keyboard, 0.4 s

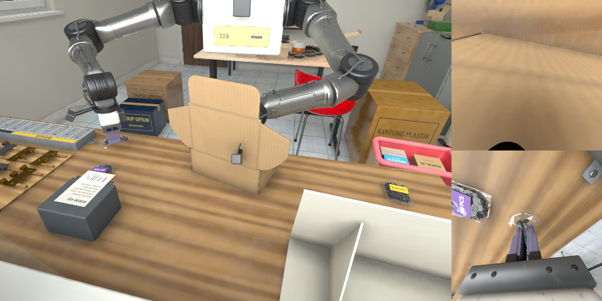R -353 426 729, 0 100 0, -47 0 88, 6. L 61 453 617, 0 100 0, -87 0 49, 19. Base. Camera 480, 0 54 84, 100 -1 0

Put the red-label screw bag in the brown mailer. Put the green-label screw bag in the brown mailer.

R> d32 r64 w1 q3 x1 L> r48 z29
